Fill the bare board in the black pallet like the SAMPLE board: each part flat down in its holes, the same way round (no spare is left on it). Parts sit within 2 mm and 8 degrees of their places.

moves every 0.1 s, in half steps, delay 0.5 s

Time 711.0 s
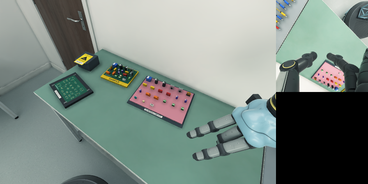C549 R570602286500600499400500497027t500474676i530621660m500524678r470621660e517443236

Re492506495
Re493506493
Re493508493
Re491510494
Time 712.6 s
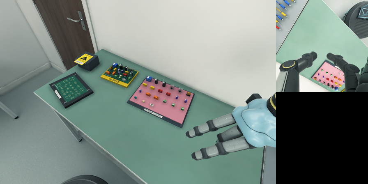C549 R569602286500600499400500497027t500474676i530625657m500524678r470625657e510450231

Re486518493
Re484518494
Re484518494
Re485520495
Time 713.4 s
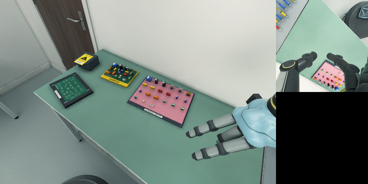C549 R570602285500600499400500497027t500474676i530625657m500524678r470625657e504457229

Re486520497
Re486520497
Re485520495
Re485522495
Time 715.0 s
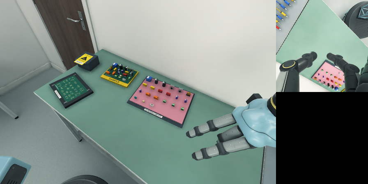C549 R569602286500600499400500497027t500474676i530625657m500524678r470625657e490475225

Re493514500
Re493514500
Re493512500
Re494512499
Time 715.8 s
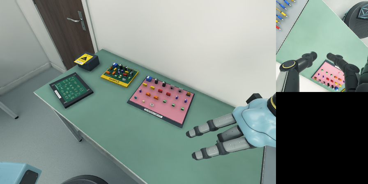C549 R569602286500600499400500497027t500474676i530625657m500524678r470625657e485483225

R500500500e498502501
hold
hold
hold
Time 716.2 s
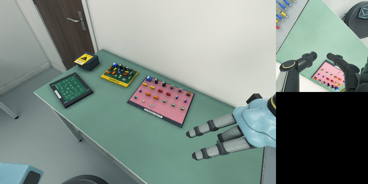C549 R569602286500600499400500497027t500474676i530625657m500524678r470625657e484485225

hold
hold
R498500501
R494500506
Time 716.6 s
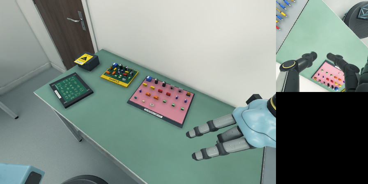C549 R569602286500600499400500497027t500474676i530625657m500524678r470625657e484486225

R489500517500504500500e492488524
R474500545500508500500e486478548
R456500576500514500500
R440504599500518500500
R430514612501520502500
R428536621501522502500
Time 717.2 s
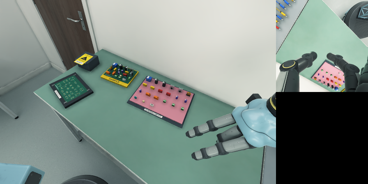C549 R569602286500600499400500498027t500474676i530625657m500524678r470625657e483486225

R427560623499524503500
R429578622500522500500
R426588622500522500500
R427588619503522501500e526536588
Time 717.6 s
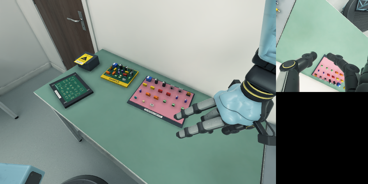C549 R560603301500600500400500508027t500474676i530625657m500524678r470625657e480481236

R429588615503520501500e524540589
R432588611503520501500e517544596
R433588610502520499500e512548602
R447584587502516499500
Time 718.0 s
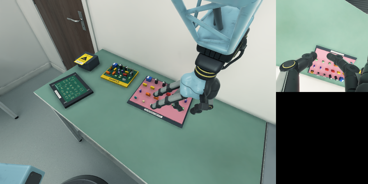C549 R545615328499600500403499525027t500474676i530625657m500524678r470625656e482482254

R466574558502510499500
R485550529502506499500
R495526510
R498508501
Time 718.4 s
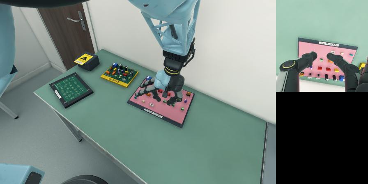C549 R529634353498600500409498541027t500474676i530625657m500524678r470625656e487491275

R499502498
hold
hold
R501510497
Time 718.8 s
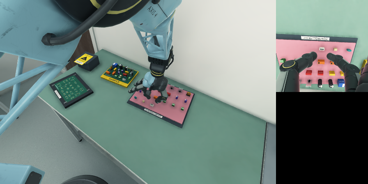C549 R521650367499600500413499550027t500474676i530625657m500524678r470625656e489500291

R499522496
R499530498
R500530500
R500528500
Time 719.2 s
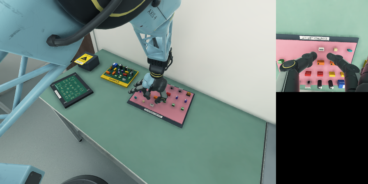C549 R520651367499600501413499549027t500474676i530625657m500524678r470625656e489501291

R500524500
R500518500
R500510500
hold
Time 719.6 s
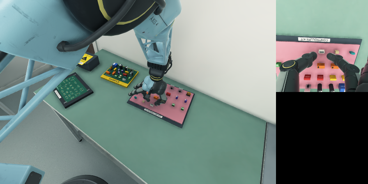C549 R520656367499600501413498549027t500474676i530625657m500524678r470625656e490503293

hold
R499502498t500501500m500499500
Rt500504500m500496500
R498502501
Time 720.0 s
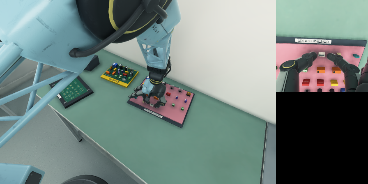C549 R521661367499600501413498550027t500474676i530625657m500524678r470625656e492506295

R498502501t500504500m500496500
Rt500504500m500496500
Rt500504500m500496500
R498500501t500504500m500500501
Rt500501500i500499501m500497499r500499501
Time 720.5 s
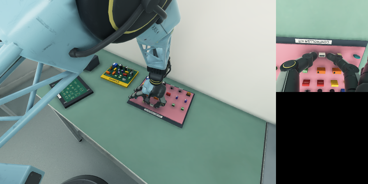C549 R521661367499600501413499549023t500475675i530625657m500522678r470625656e492506295

R498498501t500504498i500494505m500492497r500494505
R500494500t500506497i500493506m500488495r500493506
R500484500i500492506r500492506
R499474498t500507498i500492506m500489496r500492506
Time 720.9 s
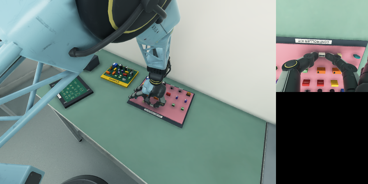C549 R521661367499600501413499549018t500478676i530625657m500519678r470625656e492506295

R493460500i500492506r500492506
R479452501i500492505r500492505
R447462506501504502500i500492505r500492505
R411482513499508503500i500492505r500492505
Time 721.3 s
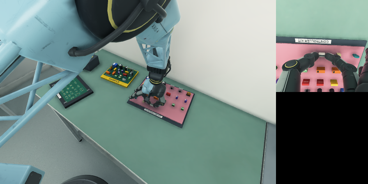C549 R520660367499600501413499549015t500479675i530620661m500518677r470620661e492506295

R382496517498508501500i500492505r500492505
R366500518500508500500i500492505r500492505e440464539
R358498516500510500500i500492504m500490497r500492504e436464541
R358498516498512501500e431468545
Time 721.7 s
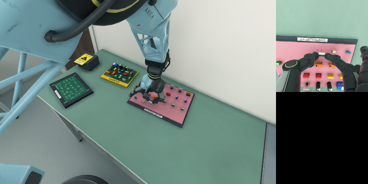C549 R517652367499600501413498550015t500479676i530609668m500517677r470609668e488500292

R359500518498510501500
R359500518498510501500i500498501r500498501
R359498518501510502500
R358498516501510502500
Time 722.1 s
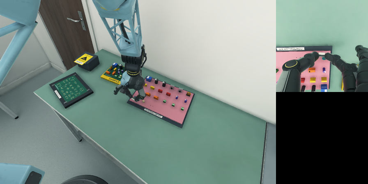C549 R491651371499600502417498556015t500479676i530600674m500517677r470600674e477492298

R361498517498510501500
R363500517498510501500
R366500518501510502500
R365500516501508502500e429496534
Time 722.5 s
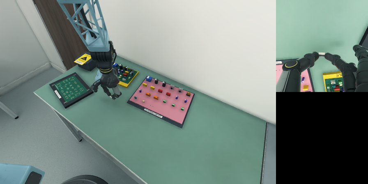C549 R459650375499600501422498562015t500479676i530596676m500517678r470596676e460485309

R367502515498508501500e431502533
R371506515498510501500e423506536
R393516512501508502500e432510535
R424526509501504502500e449518535
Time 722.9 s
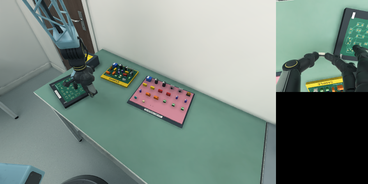C549 R429650378499600501427498569015t500479676i530595676m500517678r470595676e441482319

R460526505e471518526
R487518502e490512514
R500508500e502506506
Re501502502
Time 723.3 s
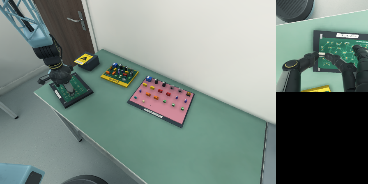C549 R400651382499600501432498574015t500479676i530595676m500517678r470595676e423482326

R500500500
hold
hold
R500502500499502498500
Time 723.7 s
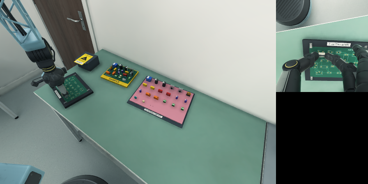C549 R393656382498600501433498575015t500479676i530595676m500517678r470595676e415485332

R502506499498502497500e495506508
R502510499498500497500
R503510501498500497500
R500508500
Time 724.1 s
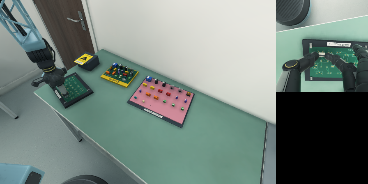C549 R393656383498600502433498574015t500479676i530595676m500517678r470595676e415485332

R500508500
R502508499
R502506499
R500506500
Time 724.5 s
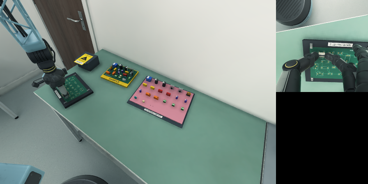C549 R393658382500600500434500575015t500479676i530595676m500517678r470595676e415486334

R500506500
hold
hold
hold
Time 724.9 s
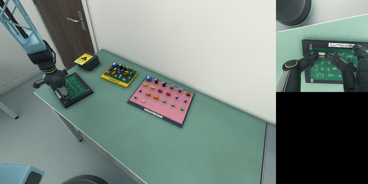C549 R393660382501600500434501575015t500479676i530595676m500517678r470595676e414487335

Rt500504499m500494498
Rt500501500m500499500
Rt500499500m500501500
hold
Rt500499500m500501500
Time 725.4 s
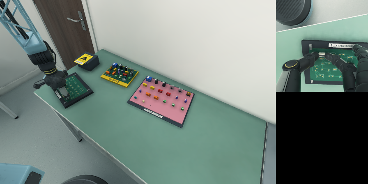C549 R393660382501600500434501575015t500479676i530595676m500517678r470595676e413488336

R500500500t500499500m500501500
R500492500t500495500m500504500
R500478500t500493500i500513493m500506500r500513493
R506460498500502500500t500495500i500517491r500517491
R521448496500504500500i500520487r500520487
R553460494500510500500i500516489r500516489
R584482490500518500500i500513490r500513490
R613496486498524501500
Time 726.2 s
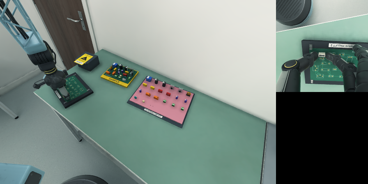C549 R393660382501600500434501575020t500477676i530595676m500520678r470595676e413487335

R631498482499528503500i500503497r500503497
R640500481501528502500i500502498r500502498
R640500481502528499500
R638500482500528500500i500504496r500504496
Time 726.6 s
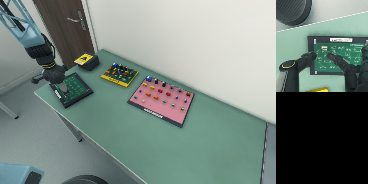C549 R399651382501600500437500577030t500472676i530616664m500525678r470616664e417481328

R638500482500530500500
R641500482502530499500e572512468
R638500482502528499500i500504496r500504496e571514466
R638500482502528499500r500503497
